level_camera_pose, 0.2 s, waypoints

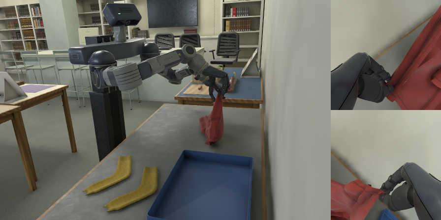R 239 315 1133, 21 98 -2, 97 -21 -8, 0, tips 15 39 124, 21 50 125, 7 50 126, -12 47 122, -28 49 109. L 284 464 1477, 8 100 -3, -95 9 31, 2, tips 15 -35 124, 22 -52 126, 2 -51 126, -13 -47 121, -27 -49 109. Base. Camera 599, -2 32 95, 100 5 0
R560579533521598498597479492000t500500500i500500500m500500500r500500500l500500500 L571616619508600497405509531002t500500500i500500500m500500500r500500500l500500500 B500500500

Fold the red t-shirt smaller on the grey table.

R557573533524597498597476490000t504531484i499482491m498490495 L569609621505600498405506532000t504465483i497522490m502511494
